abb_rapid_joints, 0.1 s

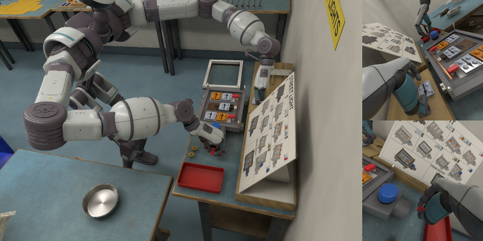R joints 135 58 -121 112 -126 50 -111, 752 -264 876, -1 0 -100, 100 4 -1, 8, tips 22 44 153, 33 72 155, 9 72 154. L joints 118 35 -100 70 125 -55 -60, 864 115 870, 1 -1 -100, -15 99 -1, 30, tips 24 -23 134, 25 -93 136, 8 -54 90. Torso joints 396. Base. Camera 995 -906 1769, -35 61 -71, 91 39 -12
T_ROB_R: MoveAbsJ [135.2,57.5,-121.3,112.4,-126.0,50.4,-110.8], vmax, fine, tool0;
T_ROB_R: g_MoveTo 8.0;
T_ROB_R: Set_thumb [21.8,43.8,152.8];
T_ROB_R: Set_index [32.6,72.0,154.9];
T_ROB_R: Set_middle [9.4,72.4,153.7];
T_ROB_L: MoveAbsJ [118.5,34.9,-100.5,70.4,124.7,-55.0,-59.6], vmax, fine, tool0;
T_ROB_L: g_MoveTo 30.0;
T_ROB_L: Set_thumb [24.1,-23.4,133.7];
T_ROB_L: Set_index [24.7,-93.1,135.6];
T_ROB_L: Set_middle [8.5,-54.5,90.2];
Set_torso [395.6];
Set_base [0.0,0.0,0.0];

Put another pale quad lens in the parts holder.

T_ROB_R: MoveAbsJ [135.2,57.6,-121.3,112.5,-126.0,50.5,-110.8], vmax, fine, tool0;
T_ROB_R: g_MoveTo 0.0;
T_ROB_R: Set_thumb [26.5,69.8,142.8];
T_ROB_R: Set_index [30.7,56.4,148.9];
T_ROB_R: Set_middle [8.3,61.1,148.5];
T_ROB_L: MoveAbsJ [122.3,35.7,-101.2,72.9,125.5,-56.2,-56.9], vmax, fine, tool0;
T_ROB_L: g_MoveTo 30.2;
T_ROB_L: Set_thumb [24.0,-23.4,133.7];
T_ROB_L: Set_index [24.8,-92.4,135.6];
T_ROB_L: Set_middle [8.5,-54.3,92.1];
Set_base [-0.1,0.1,0.0];
